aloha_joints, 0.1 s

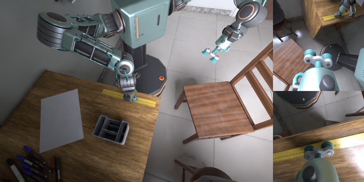R joints 138 42 35 121 57 -20 24, 449 -308 -3, 0 0 -100, 71 71 0, 0. L joints 146 18 39 95 13 -55 114, 536 64 200, -4 -47 -88, -98 -15 13, 40. Torso joints 444. Camera 760 -402 663, -44 19 -88, 47 88 -5
[2.543, 0.322, 0.686, 1.653, 0.222, -0.959, 1.985, 1.00, 2.404, 0.725, 0.615, 2.117, 0.994, -0.344, 0.415, 0.00, 0.444]

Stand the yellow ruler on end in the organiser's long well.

[2.544, 0.323, 0.686, 1.655, 0.222, -0.958, 1.985, 1.00, 2.432, 0.724, 0.618, 2.119, 1.006, -0.370, 0.414, 0.00, 0.444]
